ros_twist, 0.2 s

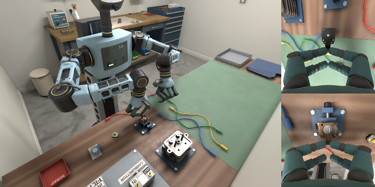R 445 -134 902, -1 0 -100, -9 -100 0, 7, tips 19 -12 109, 19 11 109, -19 11 109, -19 -11 109. L 503 32 928, 33 -17 -93, -94 6 -35, 1, tips 19 8 109, 19 -9 109, -19 -8 108, -19 8 108. Base. Camera 804 -509 1460, -53 57 -63, 72 69 2

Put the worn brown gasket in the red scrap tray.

right_twist: {linear: {x: 0.000, y: 0.000, z: 0.000}, angular: {x: 0.00, y: 0.00, z: 0.00}}
right_gripper: {position: 0.006}
right_thumb: {thumb_x: 0.000, thumb_y: 0.000, thumb_z: 0.000}
right_index: {index_x: 0.000, index_y: 0.000, index_z: 0.000}
right_middle: {middle_x: 0.000, middle_y: 0.000, middle_z: 0.000}
right_ring: {ring_x: 0.000, ring_y: 0.000, ring_z: 0.000}
left_twist: {linear: {x: 0.000, y: 0.000, z: 0.000}, angular: {x: 0.00, y: 0.00, z: 0.00}}
left_gripper: {position: 0.000}
left_thumb: {thumb_x: 0.000, thumb_y: 0.000, thumb_z: 0.000}
left_index: {index_x: 0.000, index_y: 0.000, index_z: 0.000}
left_middle: {middle_x: 0.000, middle_y: 0.000, middle_z: 0.000}
left_ring: {ring_x: 0.000, ring_y: 0.000, ring_z: 0.000}
cmd_vel: {linear: {x: 0.000, y: 0.000}, angular: {z: 0.00}}
